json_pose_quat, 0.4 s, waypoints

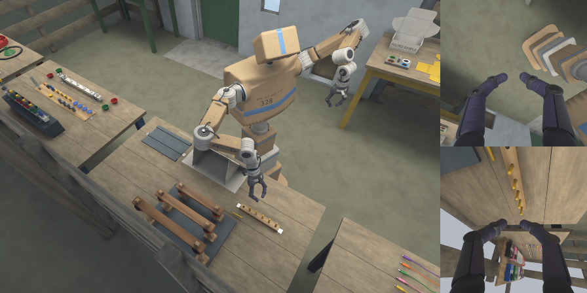R 464 -389 1043, 50 -7 -86, -8 99 -12, 22, tips 0 -20 146, 0 19 146. L 308 262 1204, 2 4 -100, -53 -85 -5, 20, tips 0 19 146, 0 -18 147. Base. Camera 851 -834 2200, -53 32 -79, 55 83 -4
{"right": {"position": [0.464, -0.389, 1.043], "rotation": [0.255, -0.053, 0.964, -0.050], "gripper": 0.022, "thumb": [0.000, -0.020, 0.146], "index": [0.000, 0.019, 0.146]}, "left": {"position": [0.308, 0.262, 1.204], "rotation": [0.023, -0.962, 0.274, -0.005], "gripper": 0.020, "thumb": [0.000, 0.019, 0.146], "index": [0.000, -0.018, 0.147]}, "base": [0.000, 0.000, 0.000]}

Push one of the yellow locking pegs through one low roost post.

{"right": {"position": [0.446, -0.415, 1.018], "rotation": [0.216, 0.169, 0.961, -0.028]}, "left": {"gripper": 0.021, "index": [0.000, -0.019, 0.147]}}
